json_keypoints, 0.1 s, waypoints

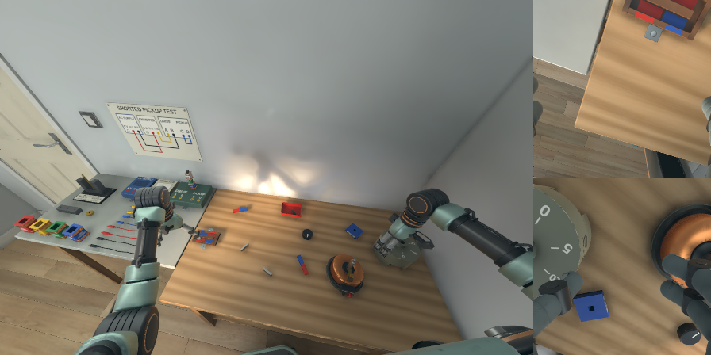R 388 -497 170, -3 3 -100, -36 93 4, 64, tips 0 -41 146, 12 40 147, -12 39 147. L 530 271 158, 0 0 -100, 0 -100 0, 126, tips 0 75 145, 12 -74 147, -12 -74 147. Base. Camera 136 -13 791, 74 -10 -67, -14 -99 0
{"right": {"points": [391.6, -500.7, 290.0, 403.2, -535.6, 168.3, 373.5, -457.6, 171.8], "thumb": [0.0, -41.0, 145.6], "index": [11.5, 39.8, 146.5], "middle": [-11.5, 39.5, 146.5]}, "left": {"points": [529.8, 271.4, 277.9, 529.6, 198.3, 157.9, 529.6, 344.4, 157.9], "thumb": [0.0, 75.2, 145.4], "index": [11.5, -74.1, 146.5], "middle": [-11.5, -74.1, 146.5]}, "base": [0.0, 0.0, 0.000]}

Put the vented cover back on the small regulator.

{"right": {"points": [418.7, -591.8, 279.3, 426.2, -623.1, 156.4, 396.7, -545.3, 163.1], "thumb": [0.0, -41.3, 145.7], "index": [11.5, 40.2, 146.5], "middle": [-11.5, 39.9, 146.6]}, "left": {"points": [529.4, 272.2, 277.8, 529.3, 199.1, 157.8, 529.3, 345.2, 157.8]}, "base": [0.2, 0.2, 0.000]}
